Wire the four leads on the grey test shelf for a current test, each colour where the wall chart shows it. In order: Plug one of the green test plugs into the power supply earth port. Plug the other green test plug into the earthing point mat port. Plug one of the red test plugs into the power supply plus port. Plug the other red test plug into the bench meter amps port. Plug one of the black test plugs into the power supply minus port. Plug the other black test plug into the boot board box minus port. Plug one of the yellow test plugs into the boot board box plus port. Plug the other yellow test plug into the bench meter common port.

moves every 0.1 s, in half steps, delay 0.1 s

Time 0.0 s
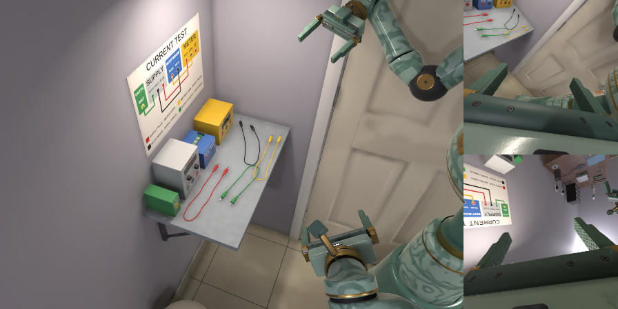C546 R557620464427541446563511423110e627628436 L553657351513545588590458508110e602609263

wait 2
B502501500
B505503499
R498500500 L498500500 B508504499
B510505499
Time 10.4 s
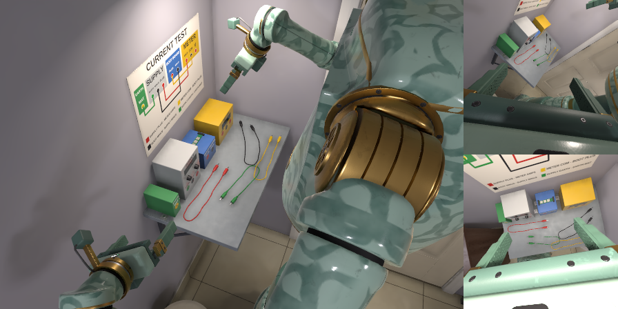C546 R499645464453586519538500593110e588631465 L456657345518545587591458503110e499609254

R500516500e501506514 L500514500e498514500
R500524500e503512518 L500524500e498522498
R500530500e503520518 L500532500e498532498
R500540500e503526516 L502540500e500540500
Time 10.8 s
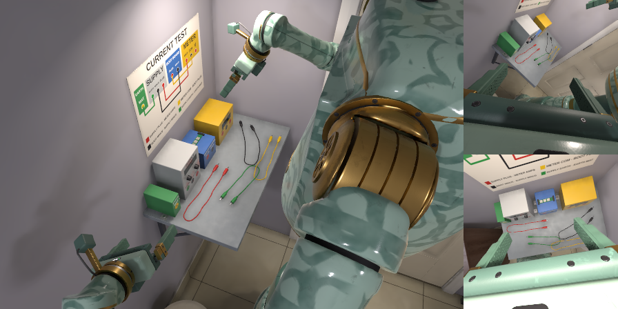C546 R499650464453586519538500593110e588634468 L456662345518545587591458503110e499613254

R502548500e505530514 L502548500e500544502
R502552500e507532513 L500552500e500546504
R502550500e505532510 L500548500e500544502
R500542500e501532510 L500542500e500540500
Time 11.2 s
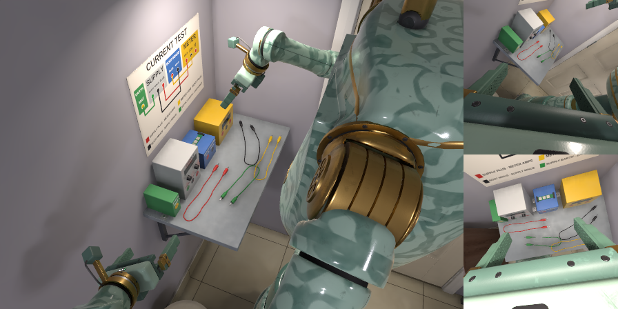C546 R499660464454587519538500593110e589639470 L456672345518545587591458502110e499621255

R500536500e499532510 L500538500e498538498
R500538500e499534510 L500538500e498538498
R500542500e499534510 L500540498e500540498
R500544500e499534510 L500544498e500542500
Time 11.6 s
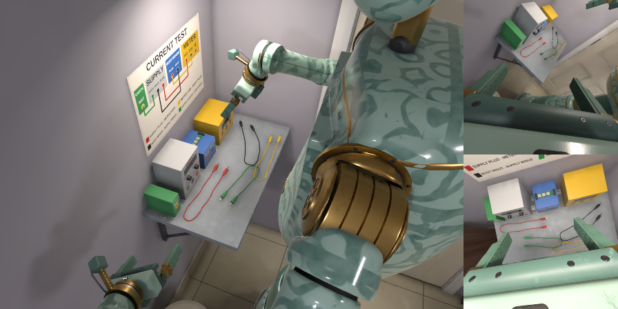C546 R499668464454587519537500593110e589647472 L456681345518545587591458503110e499630255

R502540500e499534510 L500542500e498540500
R502540500e499536508 L500540502e498542500
R500542500e499536508 L502542500e500542500
R500542500e497534508 L502542500e500540500
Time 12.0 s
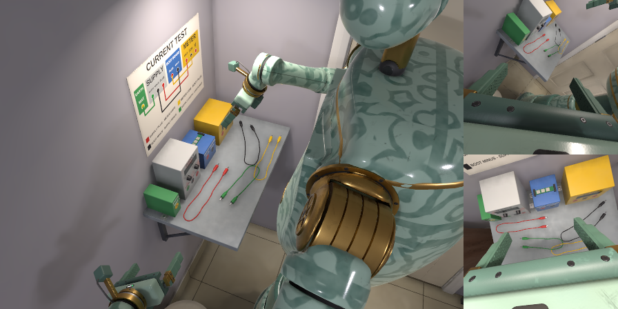C546 R499678464454587519538500593110e590654474 L456690345518545587591458503110e498639255

R500542500e499534508 L500540500e498540500
R500542500e499534508 L500542500e498542500
R500538500e497534510 L500540500e498540498
R502540500e499534510 L500542500e498540498
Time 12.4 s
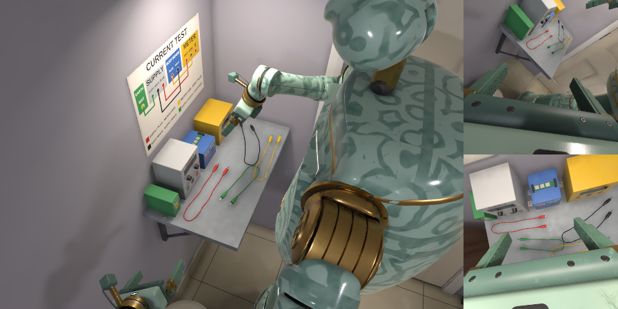C546 R499687464454587519538500593110e589662476 L456700345518545587591458502110e498648255

R502542500e499534510 L500540500e498540498
R500542500e497534510 L500542500e498542498
R500544500e497534510 L500544500e498542500
R500544500e499532510 L502544500e498542498
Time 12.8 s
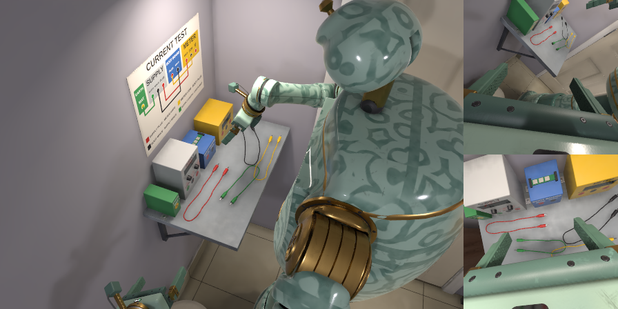C546 R499696464454587519537500593110e589669478 L456709345518545587591458503110e498657254

R500540500e497532512 L502540498e498538498
R500538500e497530512 L500538498e498538498
R502534500e497526514 L500534500e496536496
R502526500e495524518 L502526500e496530494
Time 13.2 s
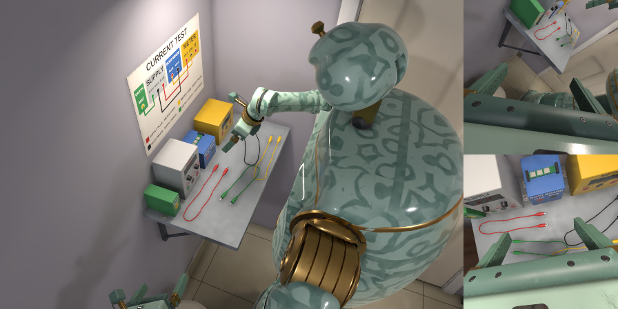C546 R499705464454587519538500593110e589676481 L456718345518545587591458502110e497665254

R500516500e495512516 L500518500e498520496
R500508500e497498510 L500508500
Re500494504
hold
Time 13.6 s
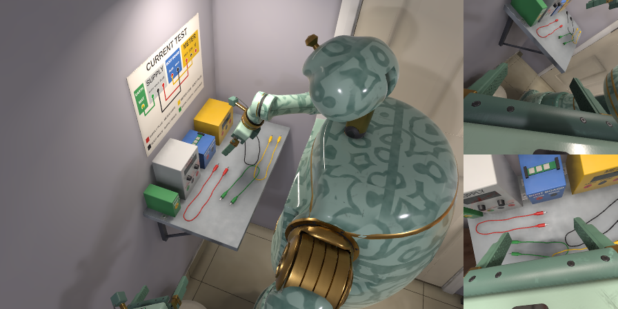C546 R499708464454587519537500593110e588679484 L456721345518545587591458502110e497670253

hold
R499510492500484498460 L513488513504502506500
R495522482500466498460 L528472526505504514500
R494534471498452498460 L541458539508506523500
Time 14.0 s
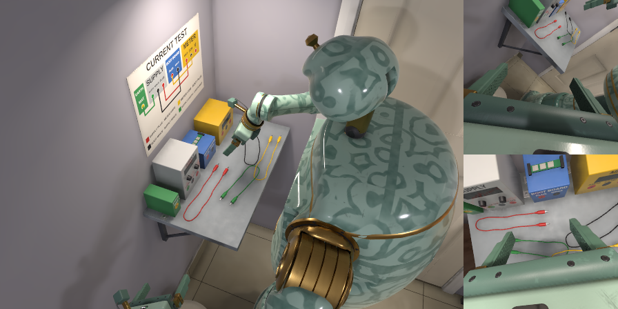C546 R499710463453587515530500596081e589678484 L458719347518544588592461501110e497670253

R493544463498442498460 L550454548510506527500
R489550457498436496467 L554454552512508529500
R489550455500436496500 L556456552514508531500
R489550455500436498500 L556464552512508531500
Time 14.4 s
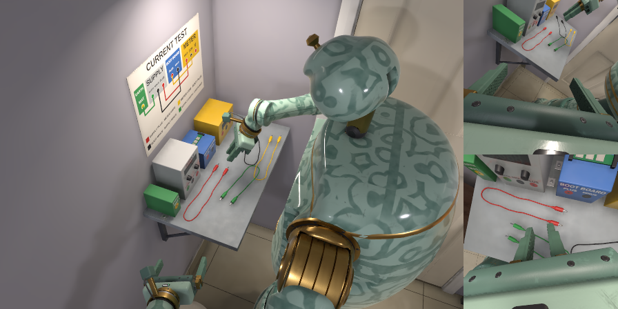C546 R497721453454588491481500598023e589678484 L470709359513541590599485493110e500668250

R491550457500436498500 L556470552512508529500
R491546459500436496500e469520488 L556474552512508529500
R491544461500438496500 L554478552512508529500
R492538467500444498500 L549484546512508525500
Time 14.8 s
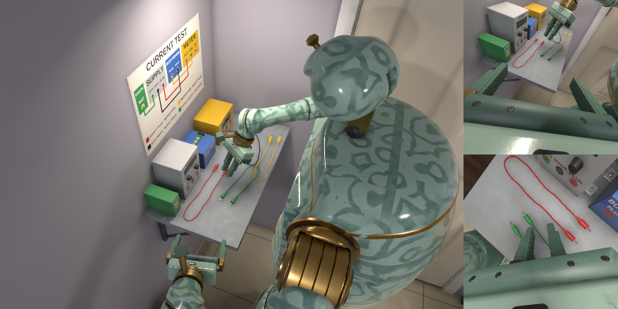C546 R495730446463589474442500582023e585681483 L481704369510537592599505488110e500670251

R494530475500452498500 L541490537508508521500
R497522482500466498500 L532494529507504517500
R499516486502478500500 L521496520505502510500
R499510492 L511498509502502504500
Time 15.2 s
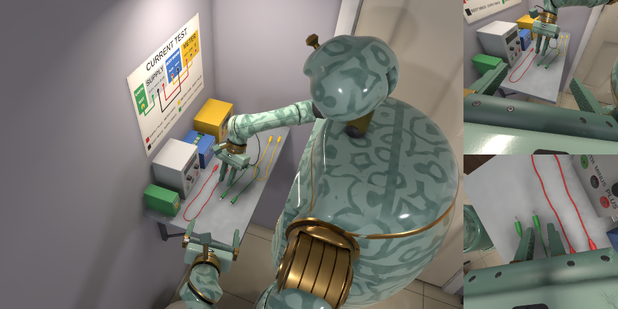C546 R494736441474590465420500560023e578684480 L488702377508532594597521484110e501676255

R498502498500498500500
hold
hold
R501510492500498500500
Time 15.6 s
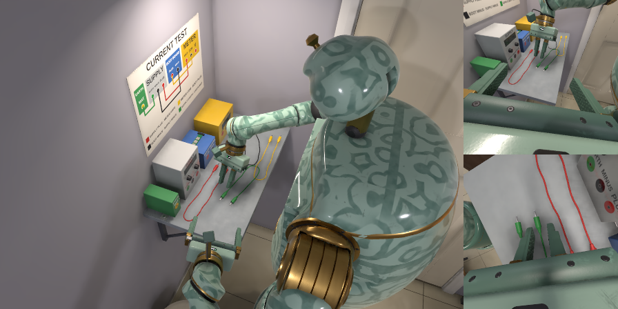C546 R493737440475590464418500558023e577684480 L489702378509532594596522484110e501677256

R499522484500496500500
R497532482500494500500
R497534486
R499530490500498500500
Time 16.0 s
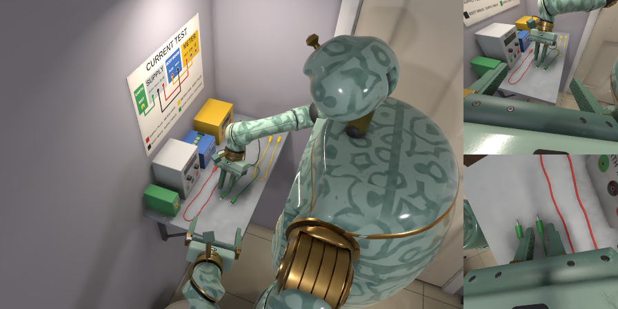C546 R493742437476590463416500555023e576687478 L489702377509532594596522484110e501677256

R500524496
R500516498
R502510500500500500477
hold
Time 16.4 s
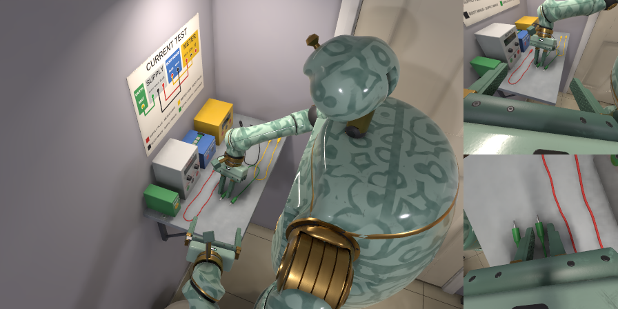C546 R492747436476590463416500555011e575689475 L489702378509532594596522484110e501677256

hold
hold
R502500498
R500478498500504498500
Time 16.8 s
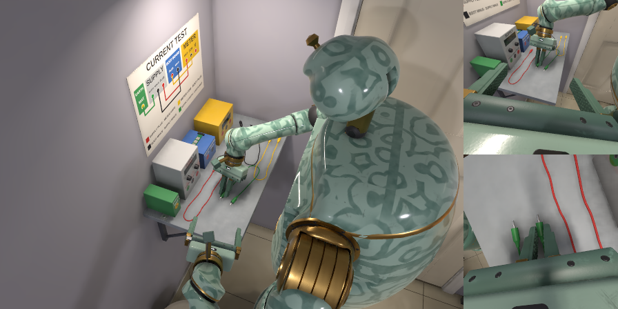C546 R492747436476590463416500555011e575689475 L489702377509532594596522484110e501677256

R494452498500512500500
R486444497500532500500e504496504
R480448496500552500500e504506494
R476460494500562500500
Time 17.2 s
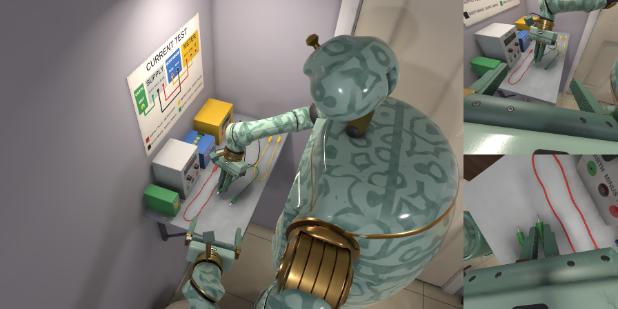C546 R491738436470590468427500568011e576688477 L489702378509532594596522484110e501677256

R474472494500564502500
R471482492502564502500
R467490491502564502500
R467496489500564500500
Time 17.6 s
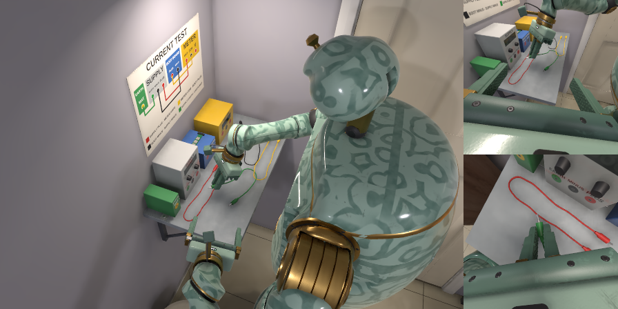C546 R484732434457590488472500596011e573693470 L489702378509532594596522484110e501677256

R467502489500564500500
R469508492502564502500e468540423
R472514494502562502500
R472518496502552500500
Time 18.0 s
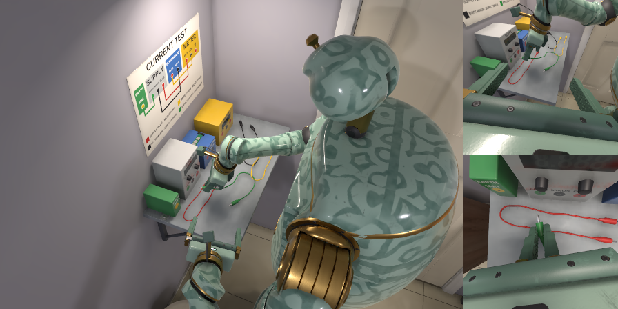C546 R477733433456589508519500598011e566701455 L489702377509532594596522484110e501677256

R468522498502540500500
R468520504500524500500
R473514506
R486506505
